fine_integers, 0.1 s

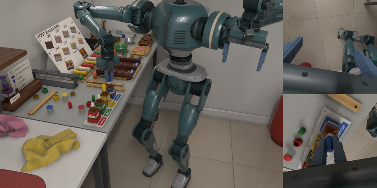R 322 -226 117, 0 0 -100, -87 49 0, 15. L 304 396 373, 0 0 -100, 0 -100 0, 110. Base. Camera 1174 567 753, -70 -48 -53, -57 82 1
32228,-22643,11744,-15918,27076,-14,1460,30448,39638,37286,-31410,-14,-19,11000,0,0,0

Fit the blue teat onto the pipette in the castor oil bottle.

32226,-22633,11397,-15919,27077,-11,1340,30467,39633,37272,-31409,-14,-12,11000,-12,3,0
